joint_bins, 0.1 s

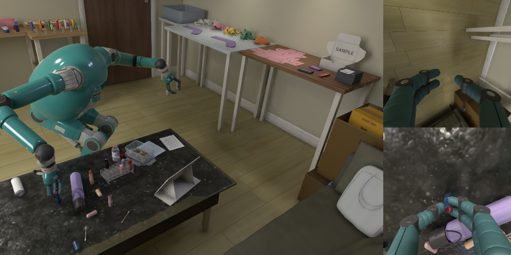R joints -32 64 44 100 85 -65 -116, 210 -643 469, 1 2 -100, -13 99 2, 4, tips 0 -12 144, 12 9 146, -12 10 146. L joints 42 73 3 120 -133 87 74, 560 414 575, 47 19 -86, 67 56 48, 27, tips 0 23 145, 12 -21 146, -12 -21 146. Torso joints 155. Base. Camera 895 -1522 1438, -9 85 -51, 99 14 6

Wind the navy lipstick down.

129 127 128 128 126 126 174 0 128 128 128 128 128 128 128 128 128 128 128 128 128 128 128 128 56 128 128 128 128 128 128 128 128 128 128 128 128 128
